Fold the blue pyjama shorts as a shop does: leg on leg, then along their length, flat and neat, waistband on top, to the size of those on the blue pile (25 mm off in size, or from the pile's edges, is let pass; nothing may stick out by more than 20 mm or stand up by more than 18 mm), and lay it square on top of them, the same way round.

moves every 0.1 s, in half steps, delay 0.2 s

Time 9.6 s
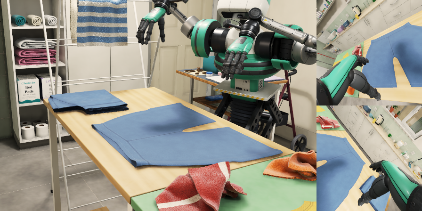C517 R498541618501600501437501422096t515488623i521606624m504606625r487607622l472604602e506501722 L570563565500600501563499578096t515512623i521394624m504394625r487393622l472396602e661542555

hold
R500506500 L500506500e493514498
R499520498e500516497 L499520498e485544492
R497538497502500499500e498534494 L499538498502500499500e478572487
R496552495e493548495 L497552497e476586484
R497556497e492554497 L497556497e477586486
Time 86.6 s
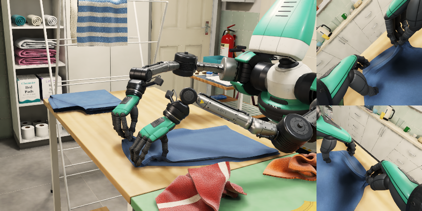C517 R481610526518597484434500425000t519552620i525560627m504552623r488551622l472553609e530566625 L498617494499600503594500534075t515497624i521407625m504406625r487408622l472406607e602593494

L507512502m500504500
L507512502t501503500
L507514502
L507512505
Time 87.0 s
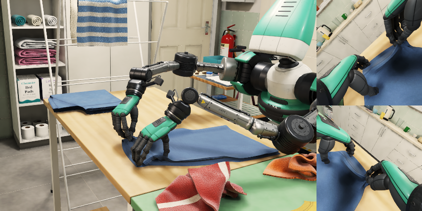C517 R481610526518597484434500425000t519552620i525560627m504552623r488551622l472553609e530566625 L499617495499600503594500534075t515498624i522408625m504407625r487408622l472406607e603594494

L507512505t500503500
L507512502
L507512502t500503500
L508514503
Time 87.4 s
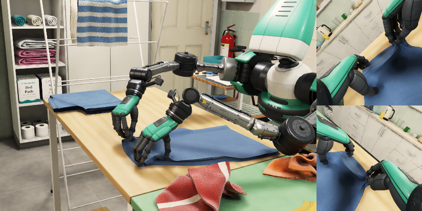C517 R481611526518597484434500425000t519552620i525560627m504552623r488551622l472553609e530566625 L499617495499600503594500534075t515498624i522408625m504408625r487408622l472406607e603594493

L508512503
L507512502i499500500
L507512502t500504500
L507514502
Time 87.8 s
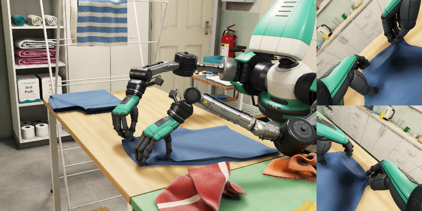C517 R481611526518597484434500425000t519552620i525560627m504552623r488551622l472553609e530566625 L501617496499600503594500534075t515498624i521408625m504408625r487408622l472406607e604595493

L507514505
L507514505
L508514503
L507512502
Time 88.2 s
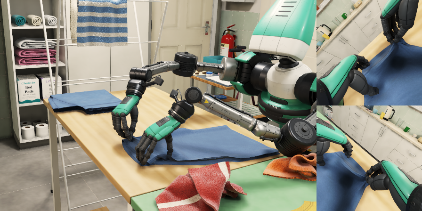C517 R481610526518597484434500425000t519552620i525560627m504552623r488551622l472553609e530566625 L501617497499600503594500534076t515499625i521408625m504408625r487408622l472406607e605596492

L507512502
L508514503
L508512503
L507512502t500503499
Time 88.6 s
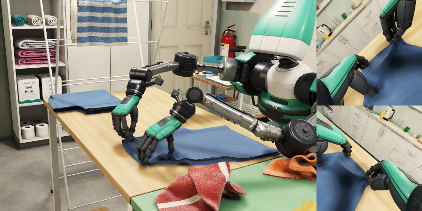C517 R481611526518597484434500425000t519552620i525560627m504552623r488551622l472553609e530566625 L502617497499600503594500534076t515499625i521408625m504408625r487408622l472406607e605596492

L505512503m501501501
L507512505
L508512503
L508514503t500502500
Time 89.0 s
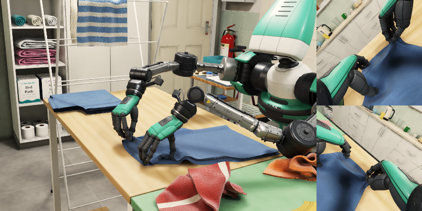C517 R481611526518597484434500425000t519552620i525560627m504552623r488551622l472553609e530566625 L503617498499600503594500534077t515500624i521408625m504407625r487408622l472406607e606597491

hold
L507512505m500503500
L507514505t500502500
hold
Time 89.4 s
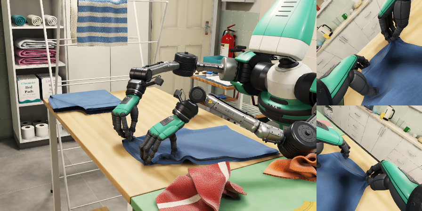C517 R481610526518597484434500425000t519552620i525560627m504552623r488551622l472553609e530566625 L504617498499600503594500534077t515499624i521408625m505407626r487408622l472406607e607597491

Lm500503500
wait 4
L503512500m499502500
hold
Lm499502501
L503510500t500503500
Lt501500500i501502500r500503500l500503501
Lt500492501i500505501m500503500r500506500l500506502
Lt501484500i500509501m500505500
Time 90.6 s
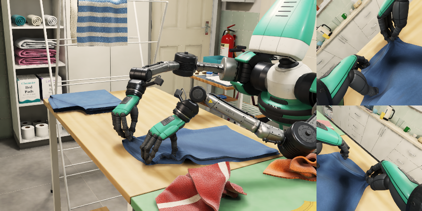C517 R481610526518597484434500425000t519552620i525560627m504552623r488551622l472553609e530566625 L505617498499600503594500534075t515498625i521408625m504408626r487408622l472407608e607597491

Lt501479499i500510500m500506499
L500510500t501475497i500512499m500507499r500502500l500502500
Lt501475496i500514499m500510499r500506500l500506500
Lt501484497r500507500l500504500
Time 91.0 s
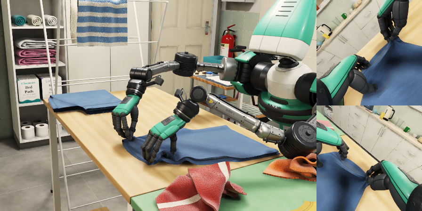C517 R481610526518597484434500425000t519552620i525560627m504552623r488551622l472553609e530566625 L505617498499600503594499534051t516482624i521418625m504414625r487414622l472412609e607597491

Lt500499500i500502500m500503500r500503500
Lt499516502i500493500m500497501r500497500l500498500
Lt499523502i500489500m500494501r500494500l500495500
Lt499523502i500489500m500494501
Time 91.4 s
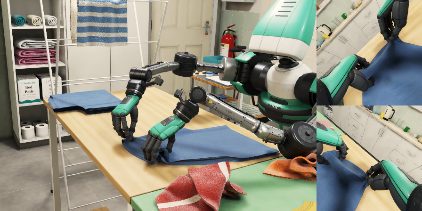C517 R481610526518597484434500425000t519552620i525560627m504552623r488551622l472553609e530566625 L505617498499600503594500534036t516472622i521424625m504419624r487418622l472416609e607598491

Lt499519501i500492500m501495501
Lt499515500i500495500
Lt500511499i500498500
L503508500t500502500m500499500r500503500l500503500
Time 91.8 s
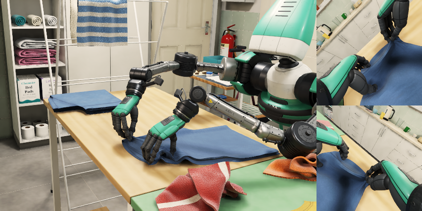C517 R481610526518597484434500425000t519552620i525560627m504552623r488551622l472553609e530566625 L505617498499600503594500534065t515493624i521412625m504414625r487414622l472411609e607597491

Lt501484500i500507500m500503500r500505500l500505500
Lt501469497i500515499m500507499
L500510500t503458491i500521498m500512498
Lt503464490i500520497m500513498r500505500l500504500
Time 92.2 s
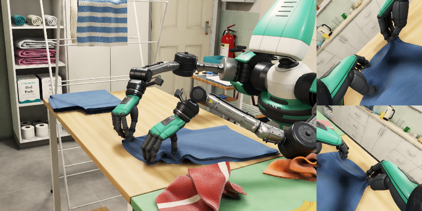C517 R481610526518597484434500425000t519552620i525560627m504552623r488551622l472553609e530566625 L505617498499600503594500534053t515485624i521418625m504416625r487418622l472416610e607597491

Lt501483495m500512499r500510500l500510500
Lt499500501i500507499r500512500l500512500
Lt498507504i500503501m500506501r500511500l500511500
L503508500t498509504i500501501m500503501r500507500
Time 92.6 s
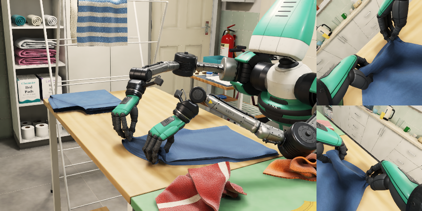C517 R481610526518597484434500425000t519552620i525560627m504552623r488551622l472553609e530566625 L505617498499600503594500534011t517457618i521433623m504429623r487427622l472425610e607598491

Lt499509503r500505500l500504500
hold
Lt499510502i500496501m500498501r500497500l500497500
Lt499516503i500491501m500493501r500489500l500490500
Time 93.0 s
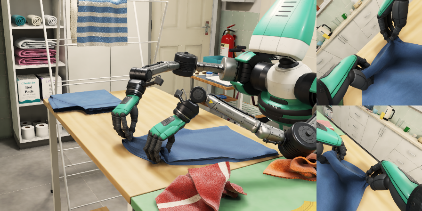C517 R481610526518597484434500425000t519552620i525560627m504552623r488551622l472553609e530566625 L505617498499600503594500534018t516466622i521433624m504431624r487435622l472432610e607598491

Lt499519502i500488501m500490501l500487500
Lt499517502i500489501m500490501r500490500
R499500498 Lt499516501i500491500m500492500
L500510500t499513501
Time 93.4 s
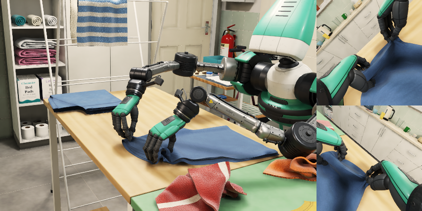C517 R481610526518597484434500425000t519552620i525560627m504552623r488551622l472553609e530566625 L505617498499600503594500534040t515479624i521423626m504423625r487424622l472420610e607598491

Lt500512500
Ll500499500
Lt500508500
Lt500499500i500501500r500502500l500502500
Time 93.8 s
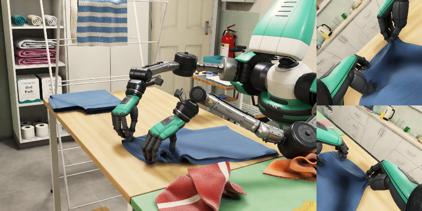C517 R481610526518597484434500425000t519552620i525560627m504552623r488551622l472553609e530566625 L505617498499600503594500534054t515488624i521418625m504418625r487421622l472419610e607597491

Lt500487499i500506500m500502500r500503500l500503500
Lt501476497i500511499m500505500
Lt502471494i500513498m500507499
Lt502480496i500511498m500507499r500503500l500504500
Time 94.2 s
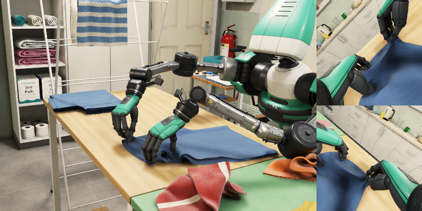C517 R481610526518597484434500425000t519552620i525560627m504552623r488551622l472553609e530566625 L505617498499600503594500534042t515479624i521423625m504420625r487423622l472421610e607597491

Lt500494499i500506499m500506500r500506500l500507500
Lt499504502i500502500r500507499l501507500
Lt499507503i500501501r500506499l501506500
Lt499507503i500500501r500504500
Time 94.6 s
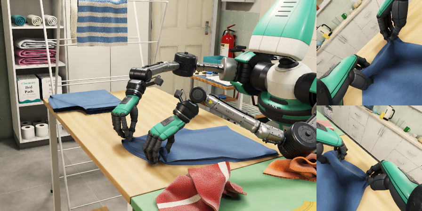C517 R481610526518597484434500425000t519552620i525560627m504552623r488551622l472553609e530566625 L505617498499600503594500534019t516463621i521431624m504427624r487429622l472427610e607598491

Lt499507502m500501501r500503500l500503500
hold
Lm500502500r500502500
Lt500505501
Li500499500m500501500
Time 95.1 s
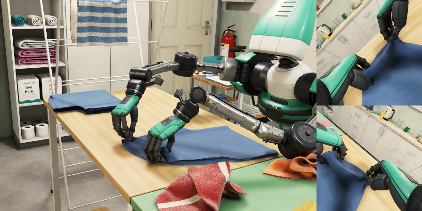C517 R481610526518597484434500425000t519552620i525560627m504552623r488551622l472553609e530566625 L505617498499600503594500534024t516469623i521431625m504428625r487434622l473432610e607598491

hold
L502508499502500496500t499505501
L502508499502500493500
Lt499507502i500498501m500499501r500497500l500498500
Lt500509501i500495501m500497501r500492500l500493500
Lt500510501i500494501m500496501r500490500l500490500
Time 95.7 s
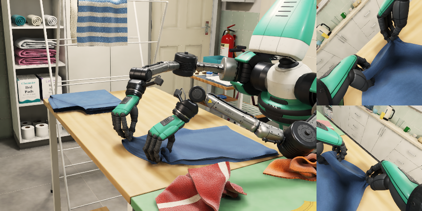C517 R481610526518597484434500425000t519552620i525560627m504552623r488551622l472553609e530566625 L505617498501600504594498534027t515472623i521430625m504428625r487434622l473432610e606597491

Lt500509500i500494500m500495500
Lt500508500i500494500
L500510500t499507500m499496500
Li500495500m499497501
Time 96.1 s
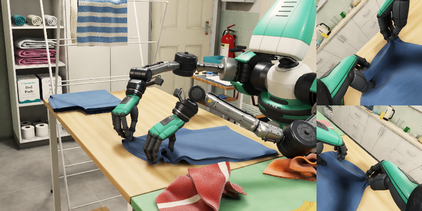C517 R481610526518597484434500425000t519552620i525560627m504552623r488551622l472553609e530566625 L505617498501600504594498534039t515480624i521426625m504426625r487424622l473422610e606597491

Lt500499500i500501500m500501501r500502500l500501500
Lt500491499i500503500m500501500r500505500l500505500
Lt502477496i500511499m500505500
Lt503466489i499517496m500508498
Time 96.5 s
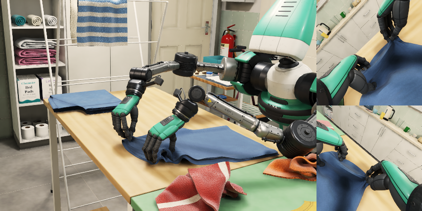C517 R481610526518597484434500425000t519552620i525560627m504552623r488551622l472553609e530566625 L505617498501600504594498534043t515483624i521424625m504424625r487425622l473422610e606597491

Lt503468488i499519495m500510498r500503500l500503500
Lt502480492i499515496m500509498r500505500l500505500
Lt501487495i500513497m500507499r500506500l500506500
Lt501487495i500514496m501506499r500505500l500506500
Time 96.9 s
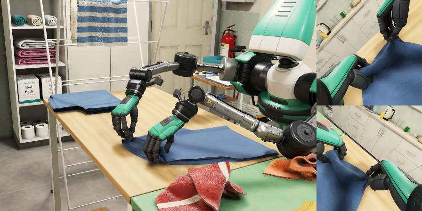C517 R481611526518597484434500425000t519552620i525560627m504552623r488551622l472553609e530566625 L505617498501600504594498534007t517456618i521435623m504432623r487430622l472427610e606597491

L502508499t500490497i500513497m501505500r500505500l500505500
L503510500t500496499i500510498m500503500
Lt500494499i500511498m500504500r500503500l500503499
Lt500490497i499513497m500505499r500502500
